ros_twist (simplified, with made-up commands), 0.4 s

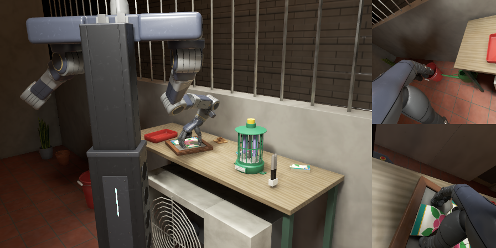R 483 -190 30, -2 0 -100, -33 94 1, 70, tips 15 5 125, 24 88 126, 6 91 125, -10 41 64, -22 40 58. L 497 269 330, 0 0 -100, -100 0 0, 96, tips 15 12 123, 21 -106 124, 4 -106 125, -13 -107 122, -28 -104 102. Base. Camera -1032 -297 568, 96 8 -27, 8 -100 -3

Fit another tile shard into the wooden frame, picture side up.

right_twist: {linear: {x: -0.003, y: -0.018, z: 0.097}, angular: {x: 0.00, y: 0.00, z: -0.07}}
right_gripper: {position: 0.069}
right_thumb: {thumb_x: 0.000, thumb_y: 0.000, thumb_z: 0.000}
right_index: {index_x: 0.000, index_y: 0.000, index_z: 0.000}
right_middle: {middle_x: 0.000, middle_y: -0.004, middle_z: 0.000}
right_ring: {ring_x: 0.000, ring_y: -0.003, ring_z: 0.004}
right_little: {little_x: 0.001, little_y: -0.003, little_z: 0.003}
left_twist: {linear: {x: 0.000, y: 0.000, z: 0.000}, angular: {x: 0.00, y: 0.00, z: 0.00}}
left_gripper: {position: 0.096}
left_thumb: {thumb_x: 0.000, thumb_y: 0.000, thumb_z: 0.000}
left_index: {index_x: 0.000, index_y: 0.000, index_z: 0.000}
left_middle: {middle_x: 0.000, middle_y: 0.000, middle_z: 0.000}
left_ring: {ring_x: 0.000, ring_y: 0.000, ring_z: 0.000}
left_little: {little_x: 0.000, little_y: 0.000, little_z: 0.000}
cmd_vel: {linear: {x: 0.000, y: 0.000}, angular: {z: 0.000}}
